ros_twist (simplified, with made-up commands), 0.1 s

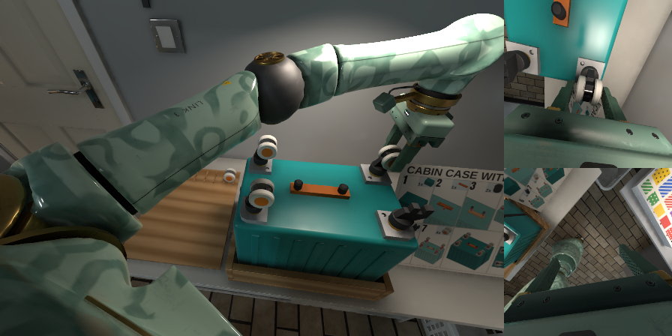R 415 -391 501, 0 0 -100, 0 -100 0, 110. L 596 10 324, 0 0 -100, 87 50 0, 50. Base. Head 38 45. Camera 143 50 624, 56 43 -71, 61 -79 0

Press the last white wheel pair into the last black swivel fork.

right_twist: {linear: {x: 0.000, y: 0.000, z: 0.000}, angular: {x: 0.00, y: 0.00, z: 0.00}}
right_gripper: {position: 0.110}
left_twist: {linear: {x: -0.002, y: -0.007, z: 0.075}, angular: {x: 0.00, y: 0.00, z: 0.00}}
left_gripper: {position: 0.050}
cmd_vel: {linear: {x: 0.000, y: 0.000}, angular: {z: 0.00}}
head: {pan: 0.00, tilt: 0.00}
